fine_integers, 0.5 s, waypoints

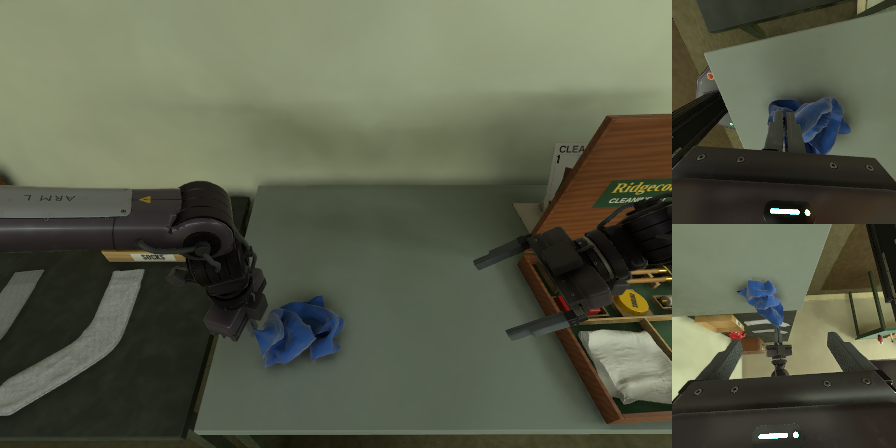R 395 -247 268, -6 79 -61, -100 -8 0, 110. L 406 159 136, 1 0 -100, 96 -27 1, 3. Base. Head 0 46. Camera 136 -2 690, 70 0 -72, 0 -100 0
39472,-24730,26778,-17466,16118,8623,11000,40634,15918,13562,25015,18906,64,288,0,0,0,14,7985

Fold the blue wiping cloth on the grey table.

39469,-24723,26769,-17467,16122,8618,11000,40139,12162,19277,27994,14185,72,554,2,-4,4,-12,7983
